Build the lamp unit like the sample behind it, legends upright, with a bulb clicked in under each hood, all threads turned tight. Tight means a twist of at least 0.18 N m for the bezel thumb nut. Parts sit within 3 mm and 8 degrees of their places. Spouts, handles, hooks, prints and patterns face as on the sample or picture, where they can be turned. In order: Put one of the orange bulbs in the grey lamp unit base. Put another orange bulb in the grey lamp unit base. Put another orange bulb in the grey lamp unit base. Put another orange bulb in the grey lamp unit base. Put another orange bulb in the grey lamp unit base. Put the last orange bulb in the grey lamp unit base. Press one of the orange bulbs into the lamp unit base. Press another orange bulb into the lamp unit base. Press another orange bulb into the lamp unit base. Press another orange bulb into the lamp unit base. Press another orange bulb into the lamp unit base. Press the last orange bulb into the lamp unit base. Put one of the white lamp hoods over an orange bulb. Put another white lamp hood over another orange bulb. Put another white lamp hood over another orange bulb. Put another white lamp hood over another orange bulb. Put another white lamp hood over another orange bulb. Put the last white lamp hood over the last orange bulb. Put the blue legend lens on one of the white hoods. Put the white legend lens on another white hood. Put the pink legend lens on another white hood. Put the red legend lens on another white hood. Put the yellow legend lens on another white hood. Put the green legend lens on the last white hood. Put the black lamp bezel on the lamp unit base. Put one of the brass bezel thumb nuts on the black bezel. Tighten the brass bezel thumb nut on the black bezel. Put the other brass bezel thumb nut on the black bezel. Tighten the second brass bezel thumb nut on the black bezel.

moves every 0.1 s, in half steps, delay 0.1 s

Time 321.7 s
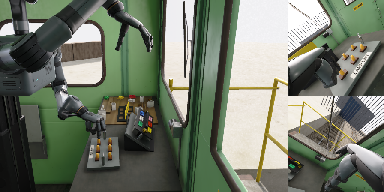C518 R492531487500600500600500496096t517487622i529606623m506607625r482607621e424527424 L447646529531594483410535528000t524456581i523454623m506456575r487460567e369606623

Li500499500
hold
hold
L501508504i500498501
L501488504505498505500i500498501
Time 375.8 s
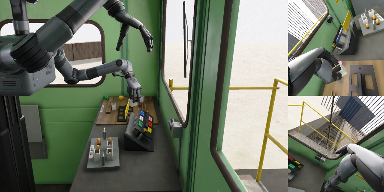C518 R493531487499600500600501496096t517487622i529606623m506607625r482607621e424527424 L484623610501600501432500574021t516473624i525436625m506435624r487460558e384597635

L472436415498472500500
L470436416498472502500
L470438416498472502500m500507497r500499499
L472440413500474500500
L469446410500474500500
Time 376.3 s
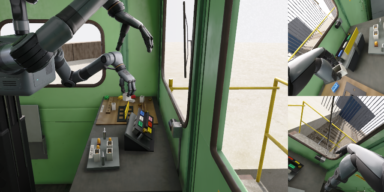C518 R493531487499600500600501496096t517487622i529606623m506607625r482607621e424527424 L476606587501600501416500554021t516473624i525436625m506435624r487458557e384600631

L468460404500472500500
L466480402498472500500e531516467
L466504400498474500500e526520461
L466524400500474502500e522520460
L466538402500472502500e519522454
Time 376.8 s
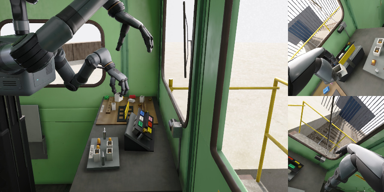C518 R493531487499600500600501496096t517487622i529606623m506607625r482607621e424527424 L467603561500600501405500532021t516473624i525436625m506435624r487458557e391604623

L468542404498472500500
L466546404498474500500
L466546404500474500500
L467548406500474500500
L469548408500474500500
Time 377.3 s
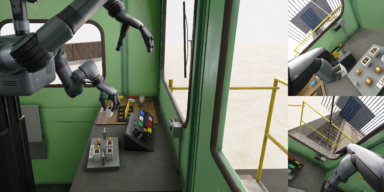C518 R493531487499600500600501496096t517487622i529606623m506607625r482607621e424527424 L458615536500600500400500507021t516473624i525436625m506435624r487458557e395610606

L469552408500474500500
L469552410500476500500
L470550416500482500500e500508435
L474548429498488500500e500504451
L482544454498494500500
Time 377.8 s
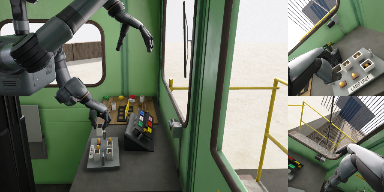C518 R493531487499600500600501496096t517487622i529606623m506607625r482607621e424527424 L450629513500600500401500487021t516473624i525436625m506435624r487458557e395613588

L490536475
L496524490
L500516498
L500510502
L500508502
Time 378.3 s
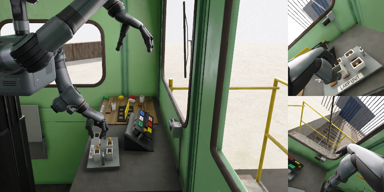C518 R493531487499600500600501496096t517487622i529606623m506607625r482607621e424527424 L449635509500600500401500487021t516473624i525436625m506435624r487458557e393614587

hold
hold
hold
L500500500500498500500
L502504500500494498500
L502506502498494498500
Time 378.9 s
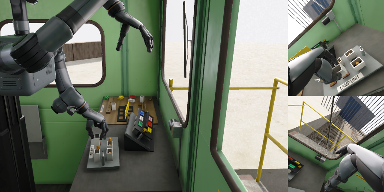C518 R493531487499600500600501496096t517487622i529606623m506607625r482607621e424527424 L449636509500600499401500485021t516473624i525436625m506435624r487458557e393614587

L502506502498494500500
L502510502
L500518500
L500522500
L500524500
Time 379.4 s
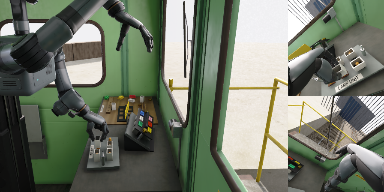C518 R493531487499600500600501496096t517487622i529606623m506607625r482607621e424527424 L450640509500600499402500482021t516473624i525436625m506435624r487458557e392614587

L498520500
L498514500
hold
hold
hold
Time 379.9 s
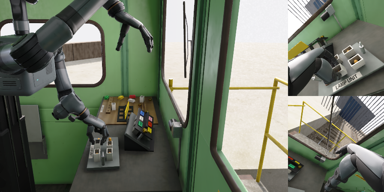C518 R493531487499600500600501496096t517487622i529606623m506607625r482607621e424527424 L449643510500600499402500482021t516473624i525436625m506435624r487458557e391614587

L502502500t503484496r500499500
L502504500
L500506500
L500506500
L500508500
L500508502
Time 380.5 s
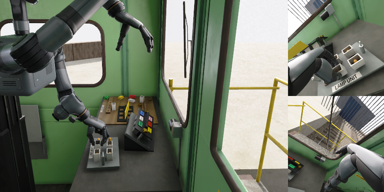C518 R493531487499600500600501496096t517487622i529606623m506607625r482607621e424527424 L450645509500600499402500482021t517473624i525436625m506435624r486457557e391614588

L500510502
L500510500
hold
L500506500
L500500500
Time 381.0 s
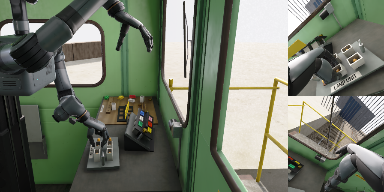C518 R493531487500600500600500496096t517487622i529606623m506607625r482607621e424527424 L450646510500600498402500482021t517473624i525436625m506435624r486457557e391614588

L500500500500500500500
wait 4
Lt501492498i500505498m500503499
Lt500499500i500500501m500501500
Lt500501500i500499500m500499500
Lt500501500i500498500m500498500
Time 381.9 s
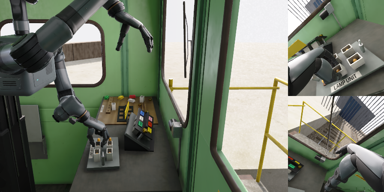C518 R493531487499600500600501496096t517487622i529606623m506607625r482607621e424527424 L450646510500600498402500482023t517474624i525435625m506435624r486457557e391614588

Lt500502500m500498500
Lt500502500i500497500m500497500
Lt500506500i501492500m500492500r500501504
Lt500504500i501493500m500490501r500501505
Lm500490501r500501505
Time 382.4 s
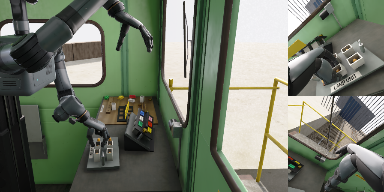C518 R493531487499600500600501496096t517487622i529606623m506607625r482607621e424527424 L450646510501600498402500482029t517477624i525431625m506432624r486457557e391614588

Li500499500m500491501r500501505
Lr500501505
Lr500501504
L502490502m500494501
L503472504
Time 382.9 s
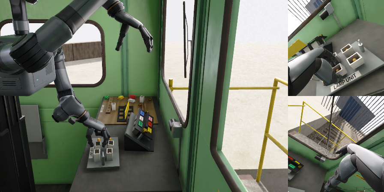C518 R493531487500600500600500496096t517487622i529606623m506607625r482607621e424527424 L449646509501600499402500482037t517480624i526427625m506425624r487459566e391614588

L506450515
L509432531m500502500
L512424547500502500500m500506500
L514422563502504500500e513496530
L516424574504504501500e514494536
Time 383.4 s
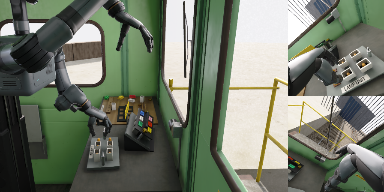C518 R493531487499600500600501496096t517487622i529606623m506607625r482607621e424527424 L452630517501600498401500483038t517480624i526427625m506424625r487460566e392614592

L519432582504504501500e513492541
L522442586504506501500
L523448592504506501500
L523454595504506499500
L524460597504506499500
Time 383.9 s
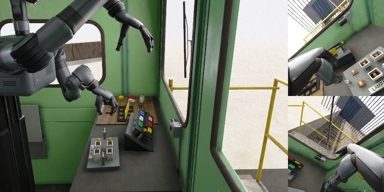C518 R493531487499600500600501496096t517487622i529606623m506607625r482607621e424527424 L457615538500600501401500488037t517480624i526427625m506426625r487460566e393612601

L524466599504506501500e489484558
L524468599506506501500
L526472601506506499500
L526478601504506499500
L525490603504506499500
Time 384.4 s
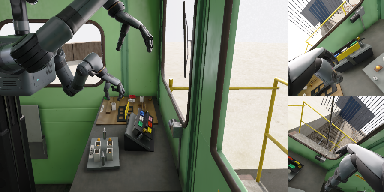C518 R493531487499600500600501496096t517487622i529606623m506607625r482607621e424527424 L464605567500600505400500494037t517480624i526427625m506426625r487460566e388607618

L525504603504506499500
L525518603504506499500
L525526603504506499500
L524528601506504499500
L524530599506504499500
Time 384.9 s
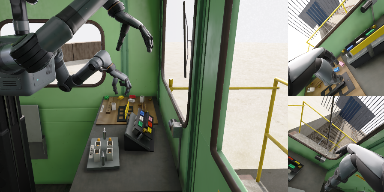C518 R493531487499600500600501496096t517487622i529606623m506607625r482607621e424527424 L471608595500600508400500500037t517480624i526427625m506426625r487460566e376603627

L524532599504506499500
L524532599504506499500
L524530601504506499500
L524530601504506499500
L524532601504506499500
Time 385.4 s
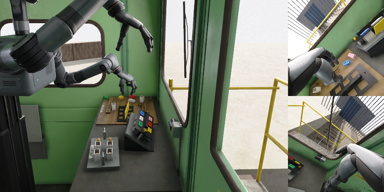C518 R493531487499600500600501496096t517487622i529606623m506607625r482607621e424527424 L478616622501599512400500506037t517480624i526427625m506426625r487460566e371599633

L522532600506506499500
L524530599506506499500
L524530599504506497500
L524530601504506497500
L524530599504506499500
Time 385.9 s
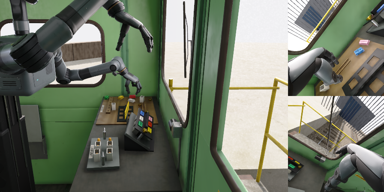C518 R493531487499600500600500496096t517487622i529606623m506607625r482607621e424527424 L484623647502599515401500511037t517480624i526427625m506426625r487460566e373595637

L524530599504506499500
L524530599504506499500
L524530599506506497500
L524532599506506497500
L523530595504504499500
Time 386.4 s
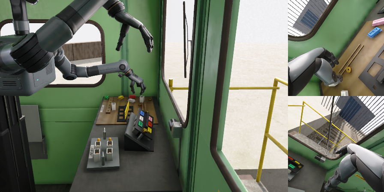C518 R493531487500600500600500496096t517487622i529606623m506607625r482607621e424527424 L491632674503598518401500517037t517480624i526427625m506426625r487460566e382590642

L523526590504504499500
L518522572
L515516552
L509510531
hold
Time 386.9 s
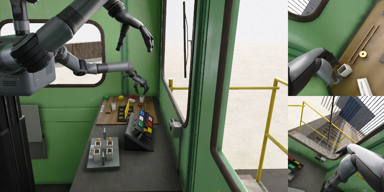C518 R493531487499600500600500496096t517487622i529606623m506607625r482607621e424527424 L496638695504598520402500520037t517480624i526427625m506426625r487460566e398583643

hold
hold
L498500500
hold
hold
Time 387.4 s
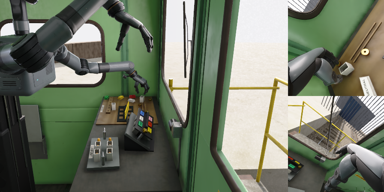C518 R493531487499600500600501496096t517487622i529606623m506607625r482607621e424527424 L496639697504598521402500520037t517480624i526427625m506426625r487460566e400582643

L500500502
hold
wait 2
L503504491
L503512483
L503520481
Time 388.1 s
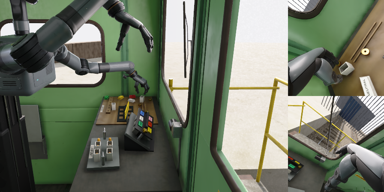C518 R493531487499600500600501496096t517487622i529606623m506607625r482607621e424527425 L497639697504598521402500520037t517480624i526427625m506426625r487460566e400582643

L502524486502502500500
L501526492
L500526498
L502520500500500498500
L500516500
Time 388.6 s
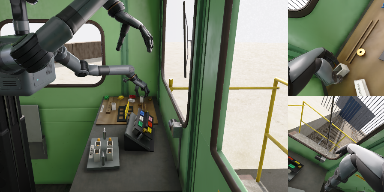C518 R493531487499600500600501496096t517487622i529606623m506607625r482607621e424527424 L497646694505598521402500521037t517480624i526427625m506426625r487460566e401585640

L500508500
hold
hold
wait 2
Lt500496500i500504500m500504500
Lt500494500i499507500m500506500
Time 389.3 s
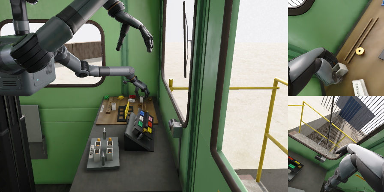C518 R493531487499600500600501496096t517487622i529606623m506607625r482607621e424527424 L497647694505598521402501521037t517480624i526427625m506426625r487460566e401585640

hold
Lt500494500i499507500m500506500
Lt500495500i499507500m500506500
Lt500500499i500502500m500506500
Lt501496499i500504499m500502499
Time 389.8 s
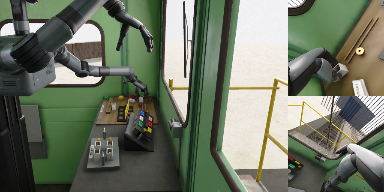C518 R493531487499600500600501496096t517487622i529606623m506607625r482607621e424527424 L497647694505598521402501521023t516475624i525436626m506435626r487460566e401585640

Lt501488497i500506498m500503498r500500498
Lt502482495i499508497m500505497r500500497
Lt502481495i499509497m500507497
L500496498r500500497
L496484490t502483496i499510497r500500497
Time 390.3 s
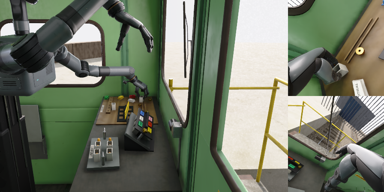C518 R493531487499600500600501496096t517487622i529606623m506607625r482607621e424527424 L497647694505598521402501521021t517473623i525436625m506435625r487460564e401585640

L495470479
L488460453r500500497
L483458430500498500500
L480458412500496500500
L478458402498496500500r500499498
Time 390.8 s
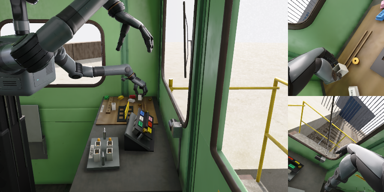C518 R493531487499600500600501496096t517487622i529606623m506607625r482607621e424527425 L494638680505597522402501519021t517473624i525436625m506435625r487459559e387589641

L479460398498494500500
L479462398500494502500
L479462398500494502500r500499498
L479462398498494500500
L479462398498494500500
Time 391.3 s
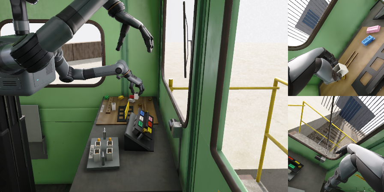C518 R493531487499600500600501496096t517487622i529606623m506607625r482607621e424527425 L489628655504598522401501514021t517473624i525436625m506435625r487458557e377593639

L479462398500494500500
L480462400500494502500
L478462400498494502500
L480462400498494500500
L480462400500494500500
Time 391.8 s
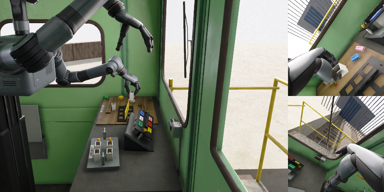C518 R493531487499600500600501496096t517487622i529606623m506607625r482607621e424527425 L482617625503598521400501508021t517473624i525436625m506435625r486458556e374599633

L478462400500494502500
L478462400498494502500
L479460398498494500500
L480462400500494500500
L479464398500494502500
